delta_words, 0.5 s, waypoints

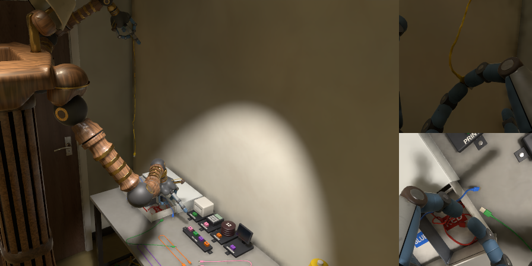R -103 1160 1713, 23 95 22, -67 32 -67, 17, tips 0 -19 162, 146 0 157, 0 18 163, -146 0 157. L -421 300 2269, 42 78 47, -72 60 -35, 2, tips 0 12 163, 115 0 177, 0 -10 161, -115 0 177. Base. Camera 1277, 2 38 92, 100 -6 0

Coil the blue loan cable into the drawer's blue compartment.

R left 17 down 8 away 35 tipaway 5 cw 2 tipright 5 close 2t500501500i500500500m500499500r501500500 L away 1 tipaway 0 close 2t500491492i500500500m501511491r500500500 B500500500
